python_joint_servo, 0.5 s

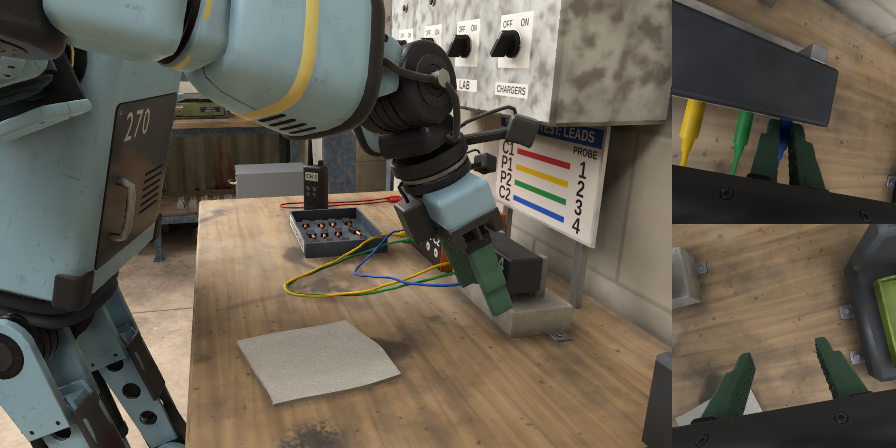R joints 124 62 -121 105 82 -53 32, 533 -347 148, 41 10 -91, 23 -97 0, 60. L joints 100 -10 -108 56 70 -53 96, 595 -132 79, 48 -19 -85, 22 -92 33, 11. Torso joints 490. Base. Camera 405 -868 363, -3 96 -28, 100 3 0
right.servo_j([2.156, 1.081, -2.113, 1.828, 1.431, -0.918, 0.561])
right.gripper.move(0.060)
left.servo_j([1.750, -0.176, -1.883, 0.982, 1.215, -0.930, 1.683])
left.gripper.move(0.011)
torso.move(0.490)
base.move(0.000, 0.000, 0.000)

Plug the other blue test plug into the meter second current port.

right.servo_j([2.155, 1.080, -2.113, 1.826, 1.432, -0.918, 0.560])
left.servo_j([1.753, -0.171, -1.878, 0.993, 1.209, -0.936, 1.689])
left.gripper.move(0.022)
